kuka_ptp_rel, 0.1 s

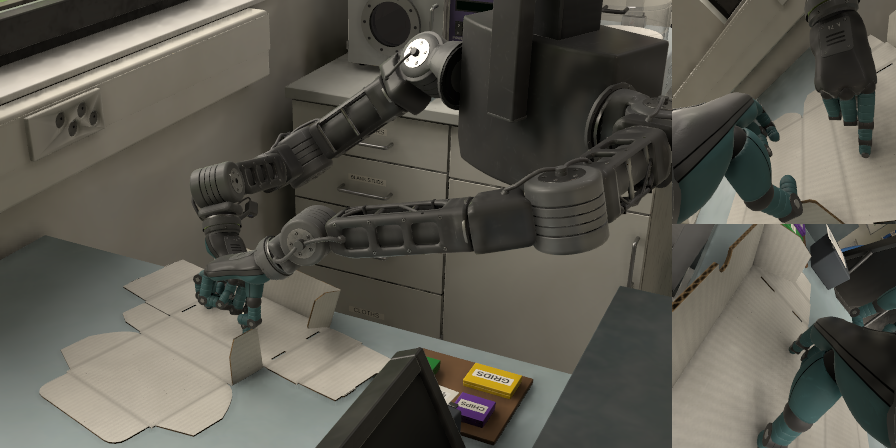R joints 35 38 -35 98 71 -71 -62, 574 -170 12, 34 -3 -94, 3 100 -2, 70, tips 13 -9 123, 15 108 122, 6 44 74, -10 40 66. L joints 92 20 -105 80 88 -25 -4, 640 -72 84, 24 -15 -96, -42 88 -24, 29, tips 15 -16 107, 16 -78 108, 6 -43 75, -10 -40 66. Torso joints 272. Base. Camera 1294 1048 859, -55 -71 -43, -79 62 -1

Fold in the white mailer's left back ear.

R: GRIP(54.8)
R: SET_index({index_x 0.0, index_y -1.1, index_z 0.0})
L: PTP_REL {A1 0.27, A2 0.80, A3 1.68, A4 -0.27, A5 4.09, A6 -4.81, A7 -7.67}
